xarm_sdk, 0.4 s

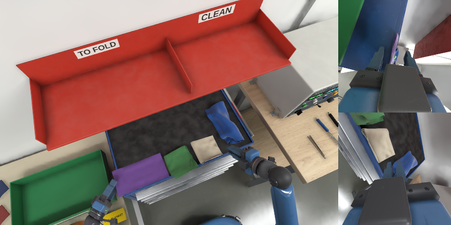R 522 -171 117, 75 24 -62, 66 -17 73, 13. L 595 365 14, 68 -72 -14, 10 -10 99, 56. Base. Camera 390 156 991, 42 -14 -90, -37 -93 -2
right.set_servo_cartesian([522.5, -170.8, 117.2, 130.4, -16.8, 94.3])
right.set_gripper_position(116)
left.set_servo_cartesian([595.1, 365.1, 13.7, 98.0, 0.1, 43.1])
left.set_gripper_position(510)
base.move(0.0, 0.0, 0.0)

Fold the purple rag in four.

right.set_servo_cartesian([522.2, -170.8, 117.3, 130.4, -16.8, 94.3])
left.set_servo_cartesian([595.5, 365.3, 35.2, 98.0, 0.1, 43.1])
base.move(0.1, 0.0, 0.0)
